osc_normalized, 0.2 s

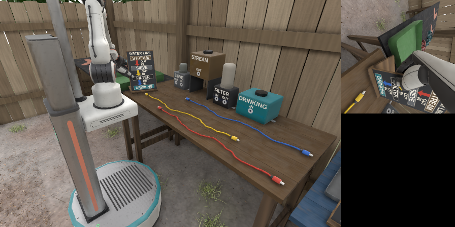R 402 362 133, 69 -30 -66, 9 94 -34, 0, tips 21 61 175, 27 82 178, 6 81 177, -17 79 172, -39 79 154. Base. Camera -260 -960 579, 55 69 -48, 78 -63 -1

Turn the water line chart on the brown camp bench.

[-0.060, -0.029, -0.009, 0.002, 0.002, 0.108, 1.00, -0.007, -0.008, 0.001, 0.001, -0.005, -0.006, -0.001, -0.011, -0.006, 0.000, 0.000, 0.000, 0.000, 0.000, 0.000, 0.000, 0.000, 0.000]
